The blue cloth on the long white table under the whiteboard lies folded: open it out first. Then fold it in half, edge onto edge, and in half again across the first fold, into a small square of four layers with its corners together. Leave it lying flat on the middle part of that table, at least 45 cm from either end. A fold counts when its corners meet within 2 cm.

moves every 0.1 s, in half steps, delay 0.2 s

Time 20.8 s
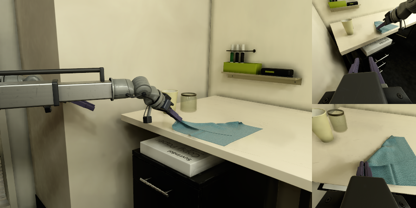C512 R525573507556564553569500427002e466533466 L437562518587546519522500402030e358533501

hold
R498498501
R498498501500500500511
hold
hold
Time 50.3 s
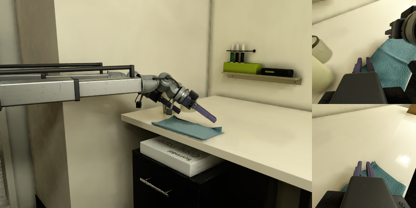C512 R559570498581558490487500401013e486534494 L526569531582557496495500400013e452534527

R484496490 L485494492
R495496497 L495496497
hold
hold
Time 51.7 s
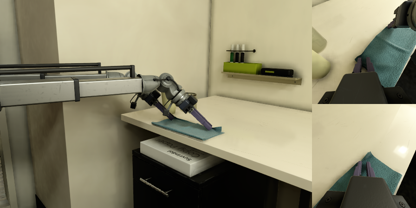C512 R555577494571569486480500402013e488534492 L520577530572570496494499400013e450534527

R524496484
R527496487
R527496487
R527496485
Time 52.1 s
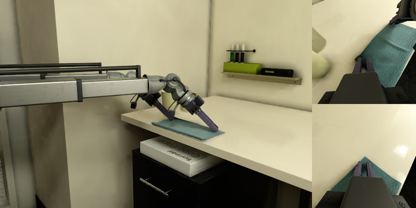C512 R561578490570570486480500402013e495533489 L520578530571570496494500400013e451533527

R525494486499498498500 L498494501501500497500
R526480483499490490500 L496478501501498489500
R522466482498482482500 L492460502499496477500
R510460486497476478500 L481448506499492471500
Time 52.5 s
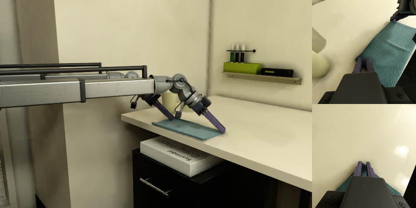C512 R567577487571569487482500402013e499534485 L520577530572569496494500400013e449534526

R499462492498474480500 L465444507499488471500
R486470494499480485500 L435448500500488473500
R475478493501486491500 L410456493501488479500
R469484495500490494500 L398466489501488485500
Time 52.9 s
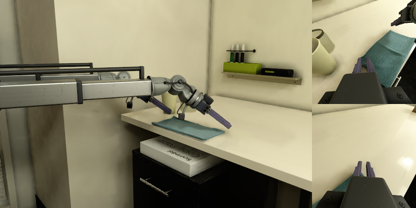C512 R569571484581558499499500400013e494534476 L514568531584554501501500400013e434534524

R469490495499492496500 L395474486500490487500
R469492495499492498500 L396480483499492492500
R469494495501492497500 L396486483500492494500
R468494498502492499500 L395490481501492496500
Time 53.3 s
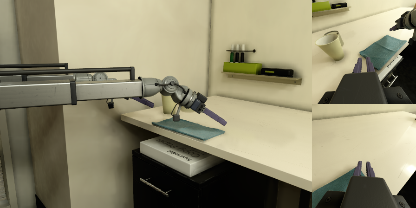C512 R564569483583555504505500400013e488534473 L496562529589545507508500400013e416534518

R468496500500492500500 L393494482501492497500
R470500499498490501500 L395498481500492500500
R471502501499490503500 L395500479501492502500
R471504501499492504500 L396502479499492503500
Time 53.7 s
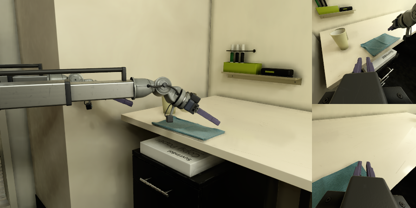C512 R558568483583555509511500401013e482534469 L473560525590542513514500401013e393534512

R472504503499492504500 L401504481499494503500
R475506502499492504500 L410506483499494504500
R480506502499494504500 L426506484499496504500
R484506501499494504500 L441506487499498504500
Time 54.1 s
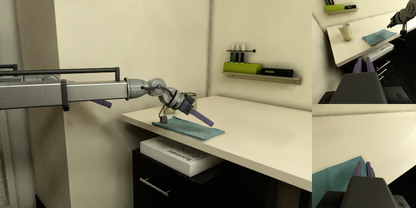C512 R551570483581557515518500402013e476534466 L449561521588544518520500402013e368534503

R488504502 L453506490499498504500
R492500501501498502500 L473504494
R496500501
hold
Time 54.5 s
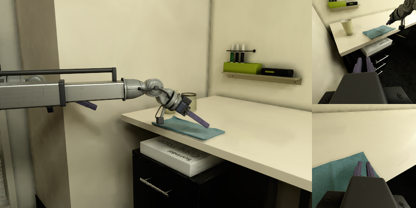C512 R548571483579559517522500402013e475534465 L438562518587546519522500402013e360534501

R500498500 L498498501
R498496501500500500517
hold
L500498500
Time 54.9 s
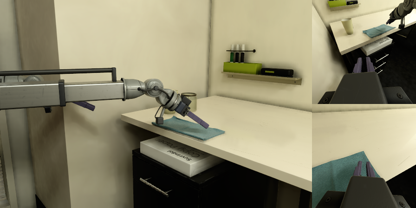C512 R548571483578560518522500402013e475534465 L437563518586547519522500402013e359534501

R500498500
hold
hold
R498498501498500501500
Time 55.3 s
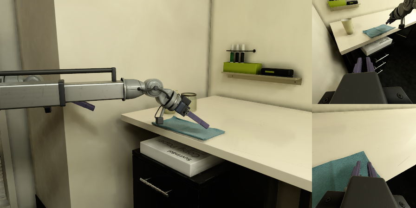C512 R548571483578560518522500402025e475534465 L437563518586547519522500402013e359534501

R501510502498500507500
R503520503496500514500
R503524503496500514500
R501520502496500514500
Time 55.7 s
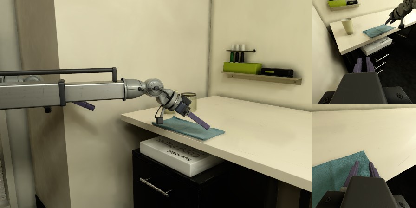C512 R548572483577561517522500402030e476534465 L437563518586547519522500402013e359534501

R498516501497500511500
R498512501499500509500
R498506501
R500500500499500503500
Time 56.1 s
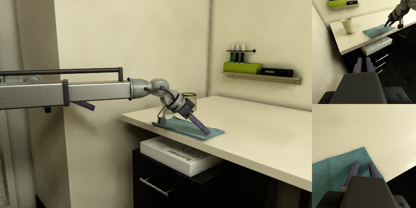C512 R549577484571569516522500402030e481534466 L437563518586547519522500402013e359534501

R508498491
R516498484
R524498476
R531498471
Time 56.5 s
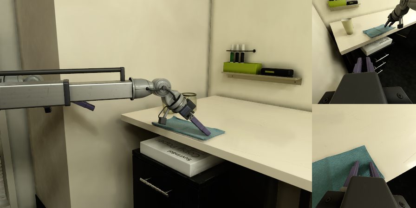C512 R549578483569571515522500402030e482533466 L437563518586546519522500402013e359533501

R534498470
R536498467
R537498465
R537498465
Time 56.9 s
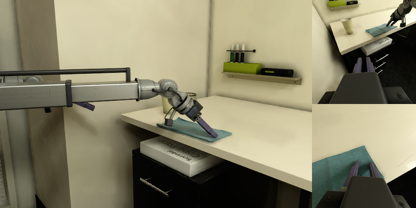C512 R556578477569571516522500402030e489533460 L437563518586546519522500402013e359533501

R537498465
R539498464
R538498467
R536496467499500498500
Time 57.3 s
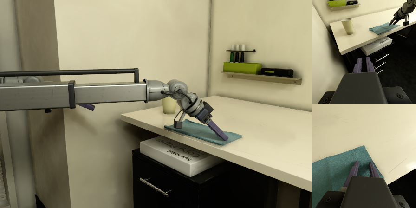C512 R562578470569571516522500402030e495534455 L437563518586546519522500402013e359534501

R523484480501500491500
R507468496505500482500
R489454510507494477500
R473450521507486475500
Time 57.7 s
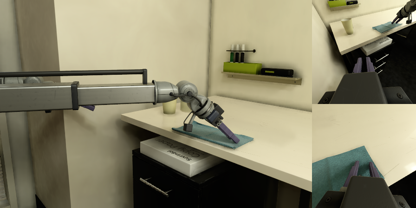C512 R570576464572568516522500403030e499534450 L437563518586547519522500402013e359534501

R457454535507478477500
R443462550506472481500
R433476566503472489500
R429488580501472496500
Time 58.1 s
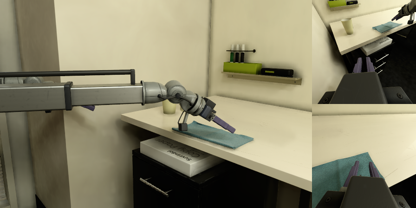C512 R564568469579555526531500405030e490534448 L437563518586547519522500402013e359534501

R427496585502474499500
R425498585501478502500
R426500583498480501500
R431502579499480503500
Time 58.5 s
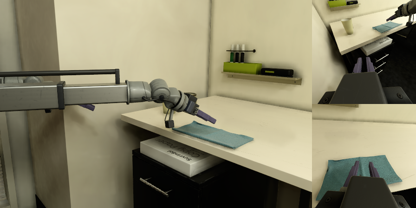C512 R550566484575551543550500413030e479534452 L437563518586547519522500402013e359534501

R442506567497480505500
R452510553496482506500
R465514541494486506500
R474516529494490508500
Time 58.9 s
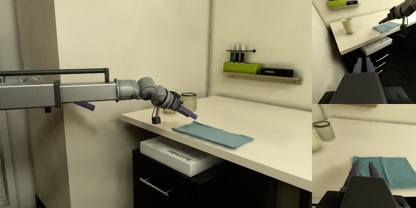C512 R536567501567553552562500421030e470534461 L437563518586547519522500402013e359534501

R486510515496494506500
hold
R498498501
hold
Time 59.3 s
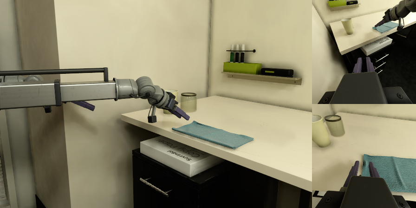C512 R530570507560558555568500426030e469534465 L437563518586547519522500402013e359534501

R500500500
R509508501497500503500
R515516501492500509500
R516524503491500511500
R511524501489500512500
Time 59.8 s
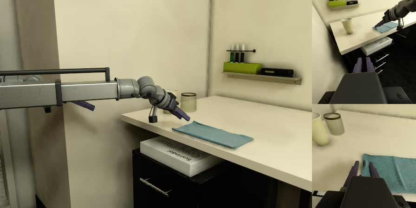C512 R531571507559560554568500427030e470534465 L437563518586546519522500402013e359534501

R504520501490500509500
R500516500492500507500
R498512501494500506500
R498508501496500506500
